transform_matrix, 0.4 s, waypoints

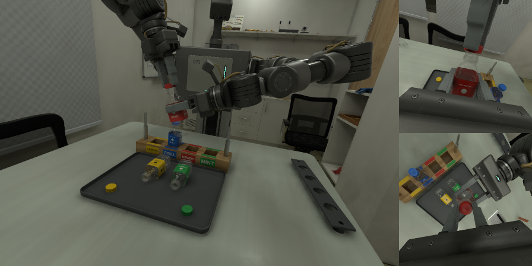R 538 -6 324, 0 34 -94, 42 85 31, 30. L 540 12 254, -1 -94 -34, -100 1 0, 45. Base. Camera 1042 237 370, -91 -25 -33, -30 95 9
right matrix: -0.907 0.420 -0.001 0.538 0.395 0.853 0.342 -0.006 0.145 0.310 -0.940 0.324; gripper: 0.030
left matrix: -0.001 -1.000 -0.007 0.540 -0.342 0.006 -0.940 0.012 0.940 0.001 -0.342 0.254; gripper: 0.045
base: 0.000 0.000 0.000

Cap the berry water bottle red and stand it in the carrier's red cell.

right matrix: -0.907 0.420 -0.001 0.537 0.395 0.853 0.342 -0.003 0.145 0.310 -0.940 0.313; gripper: 0.000
left matrix: -0.001 -1.000 -0.006 0.539 -0.342 0.006 -0.940 0.011 0.940 0.001 -0.342 0.254; gripper: 0.043
